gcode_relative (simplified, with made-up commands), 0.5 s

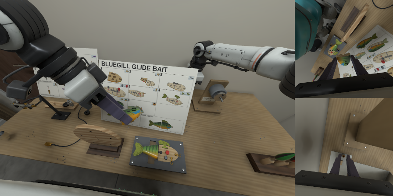R 614 -173 44, -1 0 -100, -100 -6 1, 21. L 320 109 201, 11 -41 -91, 73 65 -21, 58. Base. Head 7 46. Camera 150 10 459, 69 8 -72, 12 -99 0

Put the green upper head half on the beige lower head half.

T2 G91 G1 X-26.5 Y-77.4 Z-68.6 A-1.3 B-9.3 C-19.7 S48.0
